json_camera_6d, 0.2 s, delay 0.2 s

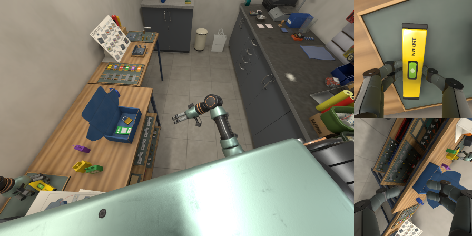R 5 15 696, -72 38 58, -59 12 -80, 50, tips 0 -34 131, 12 33 132, -12 33 132. L -745 374 644, 0 52 86, -39 79 -48, 34, tips 0 25 145, 12 -26 146, -12 -26 146. Base. Camera 770, 0 -51 -86
{"right": {"position": [0.005, 0.015, 0.696], "rotation": [0.379, 0.915, -0.138, -0.586, 0.122, -0.801], "gripper": 0.050, "thumb": [0.000, -0.034, 0.131], "index": [0.012, 0.033, 0.132], "middle": [-0.012, 0.033, 0.132]}, "left": {"position": [-0.745, 0.374, 0.644], "rotation": [0.921, 0.336, -0.199, -0.390, 0.787, -0.478], "gripper": 0.034, "thumb": [0.000, 0.025, 0.145], "index": [0.012, -0.026, 0.146], "middle": [-0.012, -0.026, 0.146]}, "base": [0.000, 0.000, 0.000]}

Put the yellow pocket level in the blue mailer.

{"right": {"position": [0.005, 0.015, 0.696], "rotation": [0.379, 0.915, -0.137, -0.586, 0.123, -0.801], "gripper": 0.050, "thumb": [0.000, -0.034, 0.131], "index": [0.012, 0.033, 0.132], "middle": [-0.012, 0.033, 0.132]}, "left": {"position": [-0.737, 0.341, 0.612], "rotation": [0.907, 0.369, -0.202, -0.420, 0.762, -0.493], "gripper": 0.020, "thumb": [0.000, 0.007, 0.138], "index": [0.012, -0.012, 0.143], "middle": [-0.012, -0.011, 0.143]}, "base": [0.000, 0.000, 0.000]}
